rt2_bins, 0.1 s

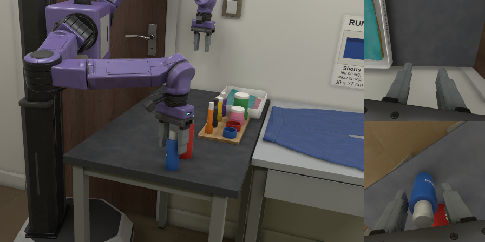R 396 -516 69, 0 0 -100, -76 65 0, 55. L 517 244 212, 0 0 -100, -88 47 0, 40. Base. Camera 368 -1539 517, 5 94 -34, 100 -2 7

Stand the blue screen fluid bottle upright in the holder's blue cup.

0 128 128 128 128 128 128 113 128 128 128 128 128 128 146 128 128 128
